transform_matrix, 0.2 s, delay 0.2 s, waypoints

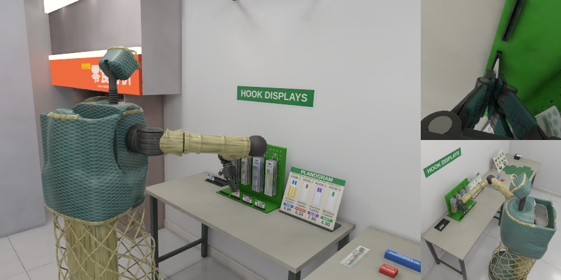R 696 -370 70, -11 -41 -91, 95 -30 2, 2. Base. Camera -1028 -1177 798, 85 49 -21, 50 -86 2
matrix: 0.277 0.955 -0.106 0.696 0.862 -0.296 -0.411 -0.370 -0.424 0.023 -0.905 0.070; gripper: 0.002
base: 0.000 0.000 0.000

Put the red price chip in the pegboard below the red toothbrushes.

matrix: 0.271 0.955 -0.118 0.696 0.865 -0.295 -0.406 -0.370 -0.423 0.008 -0.906 0.065; gripper: 0.000
